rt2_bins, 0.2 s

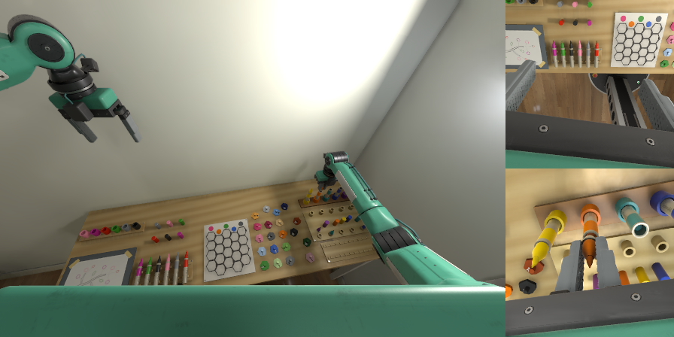R 656 -359 139, 0 0 -100, 17 -99 0, 14. L 502 366 599, 0 0 -100, 0 -100 0, 110. Base. Head 0 49. Camera 134 1 902, 65 0 -76, 0 -100 0

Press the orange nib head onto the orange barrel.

0 128 128 121 128 129 128 235 128 128 128 128 128 128 0 128 128 128 128 128
